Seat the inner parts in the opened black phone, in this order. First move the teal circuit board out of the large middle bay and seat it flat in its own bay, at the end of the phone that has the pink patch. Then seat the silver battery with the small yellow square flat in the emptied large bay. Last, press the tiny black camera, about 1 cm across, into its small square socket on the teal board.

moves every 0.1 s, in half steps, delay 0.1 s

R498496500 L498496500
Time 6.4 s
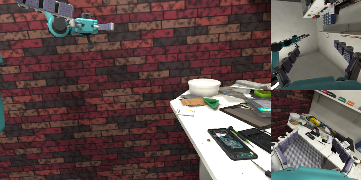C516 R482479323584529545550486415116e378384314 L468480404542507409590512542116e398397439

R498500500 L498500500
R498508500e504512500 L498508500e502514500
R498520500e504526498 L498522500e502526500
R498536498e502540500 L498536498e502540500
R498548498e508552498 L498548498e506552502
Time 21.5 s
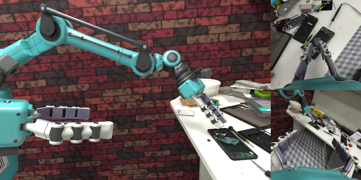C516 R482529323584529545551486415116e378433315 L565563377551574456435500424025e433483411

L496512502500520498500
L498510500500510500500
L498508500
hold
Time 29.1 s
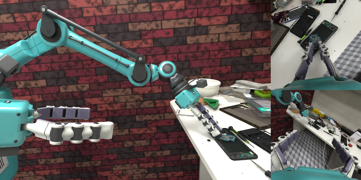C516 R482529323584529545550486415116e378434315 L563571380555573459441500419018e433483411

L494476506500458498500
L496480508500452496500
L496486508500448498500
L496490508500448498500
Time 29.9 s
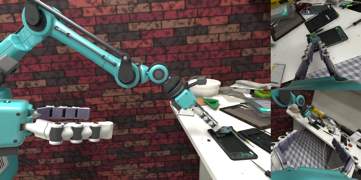C516 R482529323584529545550486415116e378433315 L563568382569572490486500401018e428474403

L498496504500474498500
L498500502
L498502500
L498502502
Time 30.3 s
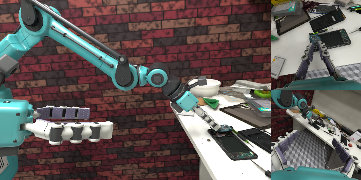C516 R482529323584529545550486415116e378433315 L563568382570571500499500400018e427474400

hold
L498500502
hold
hold
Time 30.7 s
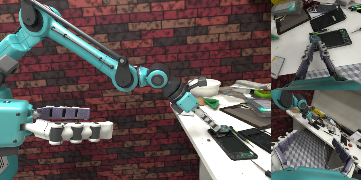C516 R482529323584529545550486415116e378433315 L562568382570571500500500400018e427474400

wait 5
L498502500
L498506502500500502500
L498512502
L498512502500500504500
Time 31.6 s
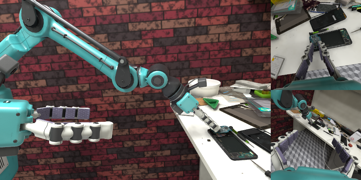C516 R482529323584529545550486415116e378433315 L562569382570571500500500400018e428475400

L498510502
L498508500
hold
L498502500
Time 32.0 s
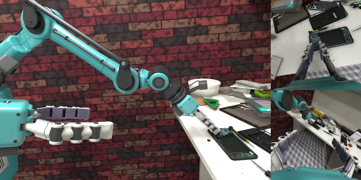C516 R482529323584529545550486415116e378433315 L562571383569572500500501400018e428476400

hold
hold
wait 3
L498496502500500500510
L498496502500500500505
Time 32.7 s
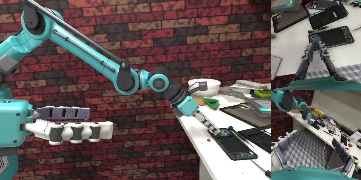C516 R482529323584529545550486415116e378433315 L562572382569572500500501400018e429477399

hold
hold
hold
hold
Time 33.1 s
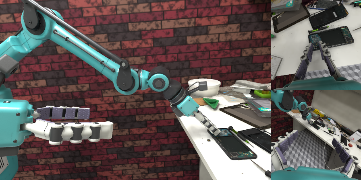C516 R482529323584529545550486415116e378433315 L562572382569572500500501400023e429477400

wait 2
L498486502
L496472508500496498500
L493456522500484498500
L491446543500470500517
L488444561500454500500
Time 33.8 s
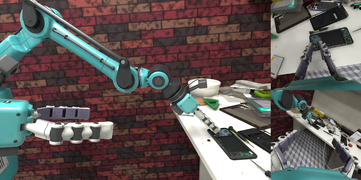C516 R482529323584529545550486415116e378433315 L562570383569572501501501400023e428475400

L485450577500444500533
L481460587500436500500
L482470591500434500534
L480478593500432500500
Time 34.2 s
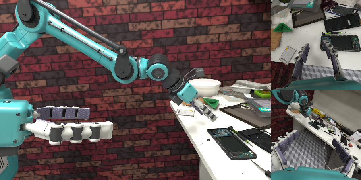C516 R482529323584529545550486415116e378434315 L560562394566573519527500404057e425471400

L480484593500432500521
L480492593500432500500
L480496593500432500500
L480504591500432500500
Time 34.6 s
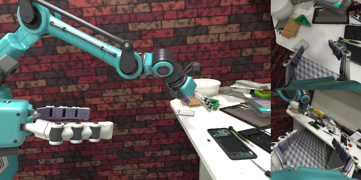C516 R482529323584529545550486415116e378433315 L558560408555573541559500419089e427473400

L477510590500432500500
L479518581500438500500
L480522571502446500500
L485526553502460500500
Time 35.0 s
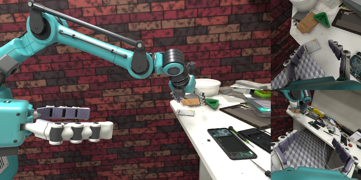C516 R482529323584529545550486415116e378433315 L555561421537573557584500445089e431482401

L490528535502474500500
L495524518
L496518508500494500500
L498510504
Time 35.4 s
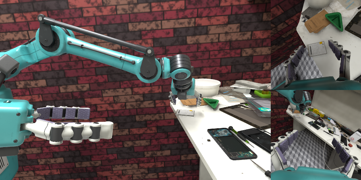C516 R482529323584529545550486415116e378433315 L553565428527573563592500461089e435490402

hold
hold
L498498500
L498498500
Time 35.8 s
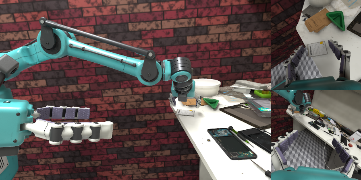C516 R482529323584529545550486415116e378433315 L553567429526573563593500462089e435492403

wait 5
L498506502
L496516502
L496524504
L496526504
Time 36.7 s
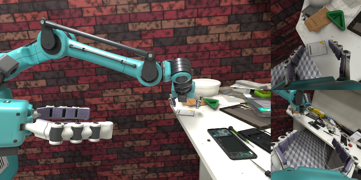C516 R482529323584529545550486415116e378433315 L553568429526573563593500462089e436492403

L498520502
L498516502
L498510500
hold
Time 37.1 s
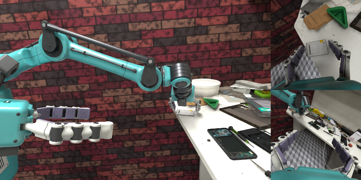C516 R482529323584529545550486415116e378433315 L553573429526573563593500462089e436494403

hold
L498498500
L498498500500502500487
hold
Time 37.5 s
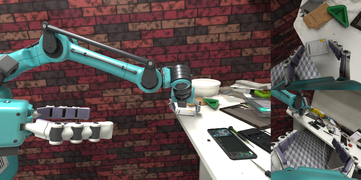C516 R482529323584529545550486415116e378433315 L553574429526573563593500462089e436495403

hold
L498496502
L498496502500500500494
hold
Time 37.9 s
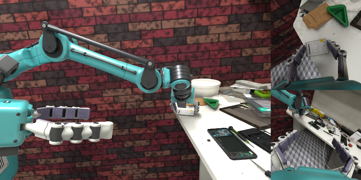C516 R482529323584529545550486415116e378433315 L553574429526573563592500461079e436495403

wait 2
L500488500
L500476496500502500500
L503458482500510500500
L508446463500518500500
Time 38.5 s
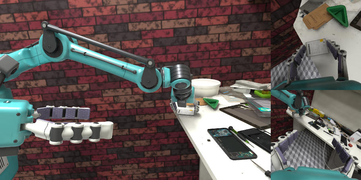C516 R482529323584529545550486415116e378433315 L553573429526573563592500461078e436494403

L514440441500530500500
L519444423500540500500
L523452412500548498500
L524462408500550498500
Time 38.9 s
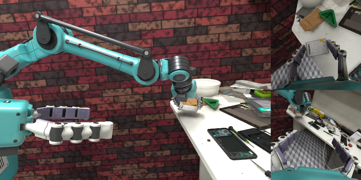C516 R482529323584529545550486415116e378433315 L555565422534573559586501450078e434487401

L524470406500552498500
L524476404500552500500
L524484404500552500500
L524488404500552500500
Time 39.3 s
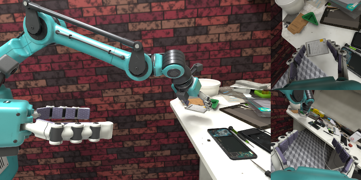C516 R482529323584529545550486415116e378433315 L559560407549573548570501428078e430480398

L524492404500552498500
L524494406498552498500
L524498404498552498500
L522502404500552500500
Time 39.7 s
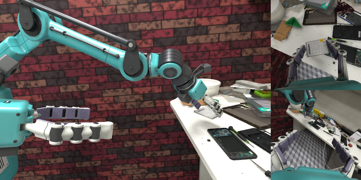C516 R482529323584529545550486415116e378433315 L563559392560573533548501412078e428477395

L522508404500550500500
L522514406500550500500
L521522413498546498500
L517528423498542498500
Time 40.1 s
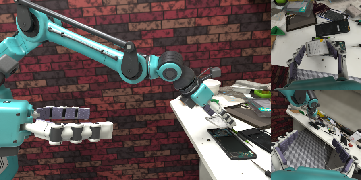C516 R482529323584529545550486415116e378433315 L567561377566573516522501403078e428479393

L513532443498532498500
L508532461500522500500
L503526480
L500518492500506500500
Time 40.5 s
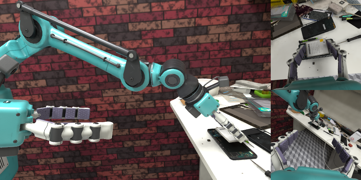C516 R482529323584529545550486415116e378433315 L569565367569573503504500400078e430483392

L498510498
L498504502
hold
hold
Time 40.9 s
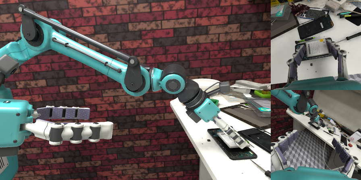C516 R482529323584529545550486415116e378433315 L570569366569573501501501400078e431485392

hold
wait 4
L498502502
L498508504
L496514504
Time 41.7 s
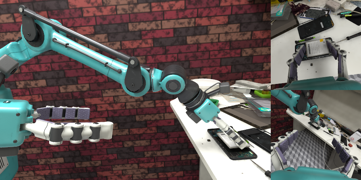C516 R482529323584529545550486415116e378433315 L570569366569573501501501400078e431485392

L496514504
L496512502
L498508502
hold
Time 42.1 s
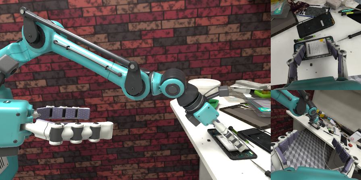C516 R482529323584529545550486415116e378433315 L570572366569573501501501400078e431486392

L498500502
L498498502
hold
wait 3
L498496500500500500510
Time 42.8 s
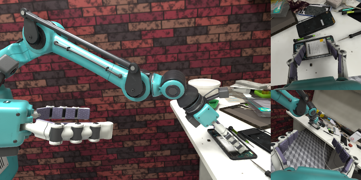C516 R482529323584529545550486415116e378433315 L570573366569573501501500400078e432487392

L498496500500500500506
hold
hold
hold
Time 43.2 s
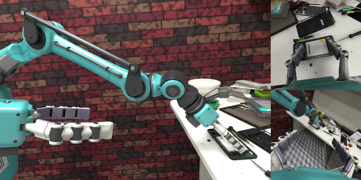C516 R482529323584529545550486415116e378433315 L570573366569573501501501400084e432487392

hold
L496486502
L492474504500502500500
L477456513500506500500
L457446523498512500460
L436454534498516500460
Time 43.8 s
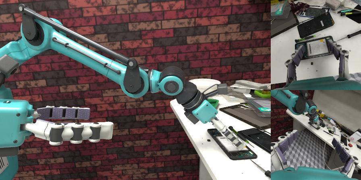C516 R482529323584529545550486415116e378433315 L568569367569573500499501400084e431485392

L424472539498520500460
L432496536500518500460
L449512525500514502460
L471518514500508502475
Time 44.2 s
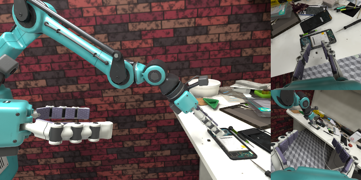C516 R482529323584529545550486415116e378434315 L558566372568573493489500401038e425471397

L486516507
hold
L496504502
hold
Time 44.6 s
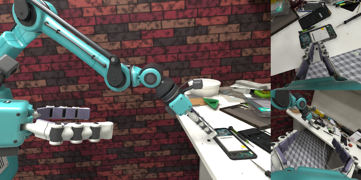C516 R482529323584529545550486415116e378434315 L555568373568573491487500401016e425470398

hold
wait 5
L498504502
L498512502
L498518502500498500500
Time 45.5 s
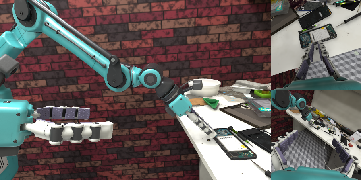C516 R482529323584529545550486415116e378433315 L555569373568573491487500401016e425470398

L498518502
L498514500
L498510500
L498506500
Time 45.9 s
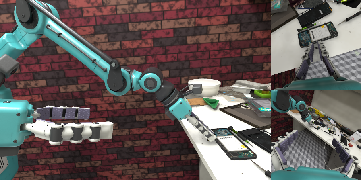C516 R482529323584529545550486415116e378433315 L555572373568573492488500401016e426472398

L498504502
hold
hold
hold
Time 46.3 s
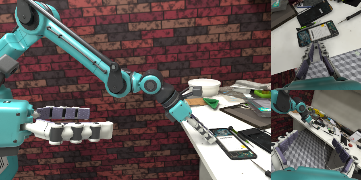C516 R482529323584529545550486415116e378433315 L555573373568573492488500401016e426473398

L498496502500500500492
hold
hold
L498496500
hold
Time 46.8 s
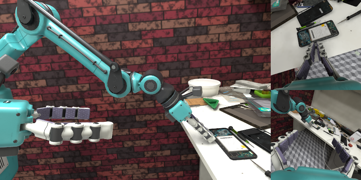C516 R482529323584529545550486415116e378434315 L555573373567573492488500401008e426473398

hold
L498496500500500500496
hold
L498494502500498500500
L498492502500494498509
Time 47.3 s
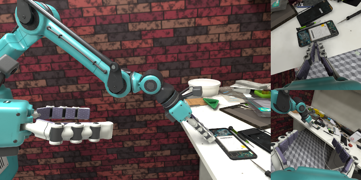C516 R482529323584529545550486415116e378433315 L555573373567573492488500401007e426473398

L498490500500486498490
L496488500500476498497
L496490500500466500500
L494490500500458500500
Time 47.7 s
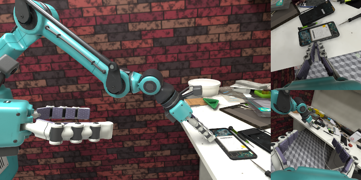C516 R482529323584529545550486415116e378433315 L555572373568573497496500400008e426473397

L494492498500454500500
L494492498500452500500
L494494498500452500500
L494496500500450500500
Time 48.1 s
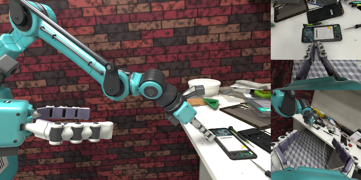C516 R482529323584529545550486415116e378433315 L554572373567573511516500401007e425474392

L494496500500450500500
L494496500500450500500
L494498498500454500500
L494498498500458498500
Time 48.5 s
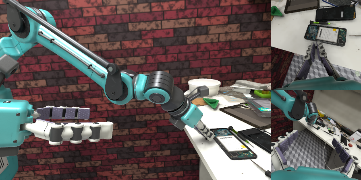C516 R482529323584529545550486415116e378433315 L554572373561574530544500410007e426479387

L494500500500464498500
L494502500500472500500
L496504502502482500500
L496504502
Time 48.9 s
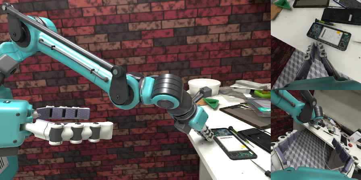C516 R482529323584529545550486415116e378433315 L553572372555573540559499419007e428485383

L498502502
hold
L498500500
hold
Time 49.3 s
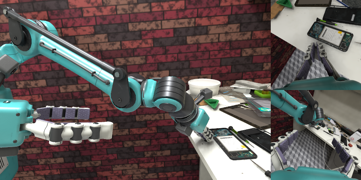C516 R482529323584529545550486415116e378433315 L553573373553573543563500422007e429488383

hold
hold
L498496502498500500506
hold
hold
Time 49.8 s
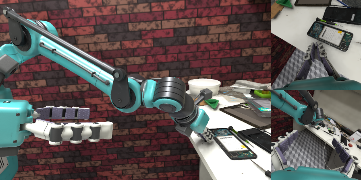C516 R482529323584529545550486415116e378433315 L553573372553573543563500422012e429488382

hold
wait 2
L498486502500504500500
L498476502500510500500
L500466502500524500500
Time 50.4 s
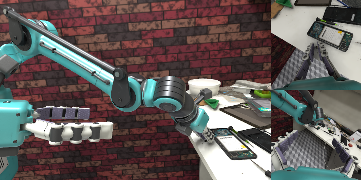C516 R482529323584529545550486415116e378433315 L553573373553573542562500422014e428487383

L500464504500538500503
L502464504500554500500
L500470504500564500500
L500474504500572498500
